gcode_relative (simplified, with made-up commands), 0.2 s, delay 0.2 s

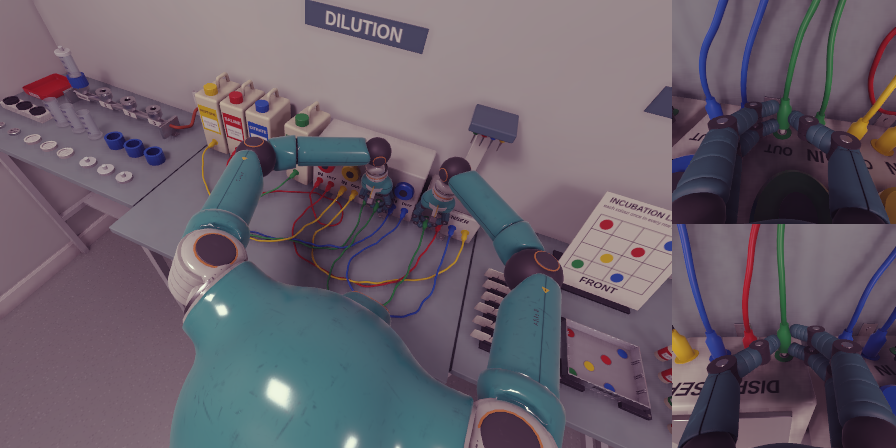R 604 -5 56, 14 6 -99, -21 98 3, 8, tips 0 -12 144, 12 14 146, -12 11 146. L 580 153 54, 21 -8 -97, -17 98 -12, 8, tips 0 12 144, 12 -13 146, -12 -12 146. Base. Camera -114 -54 784, 58 28 -76, 52 -85 8

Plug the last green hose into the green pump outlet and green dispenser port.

T1 G91 G1 X0.6 Y0.0 Z0.2 A0.0 B0.0 C0.0 S0.0
T2 G91 G1 X1.5 Y0.0 Z-0.1 A0.0 B0.0 C0.0 S0.0
